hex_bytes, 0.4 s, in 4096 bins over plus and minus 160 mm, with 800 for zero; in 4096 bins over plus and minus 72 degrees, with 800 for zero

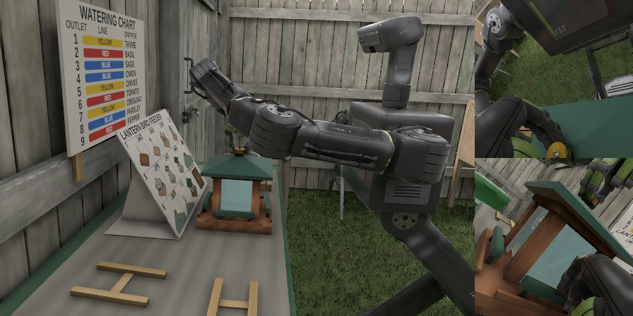R 29 403 1081, -24 81 -53, -34 -58 -74, 25, tips 16 20 107, 16 75 107, 6 43 74, -10 41 66, -21 39 60. L 19 238 978, -1 100 0, -88 -1 -47, 22, tips 13 -25 124, 24 -62 125, 6 -62 125, -11 -43 56, -22 -41 51. Base. Camera 1271, 1 26 97, 100 -4 0

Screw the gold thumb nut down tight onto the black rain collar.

800800800800800800E6D8008008008008008008008008008008008008008008008087FF801802807805C417E48C983281977382580977B832800800800800800800800800800
